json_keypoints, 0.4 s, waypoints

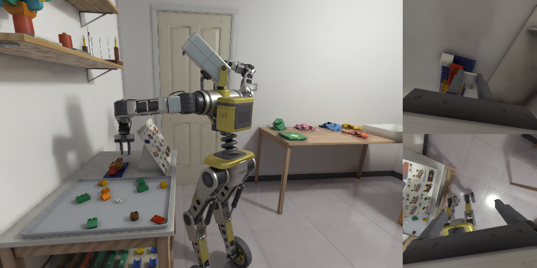R 345 -205 466, 0 0 -100, 0 -100 0, 110. L 492 368 76, -8 5 -100, -49 -87 0, 30. Base. Camera -688 777 503, 72 -64 -25, -66 -75 1
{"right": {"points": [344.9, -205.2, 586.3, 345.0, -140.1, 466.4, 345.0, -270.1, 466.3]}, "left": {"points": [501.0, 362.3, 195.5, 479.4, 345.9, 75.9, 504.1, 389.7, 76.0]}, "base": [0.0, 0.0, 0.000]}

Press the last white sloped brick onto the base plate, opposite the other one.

{"right": {"points": [344.8, -204.8, 586.4, 344.8, -139.7, 466.5, 344.9, -269.7, 466.4]}, "left": {"points": [510.1, 354.7, 158.2, 496.3, 351.6, 38.6, 507.1, 368.5, 38.6]}}
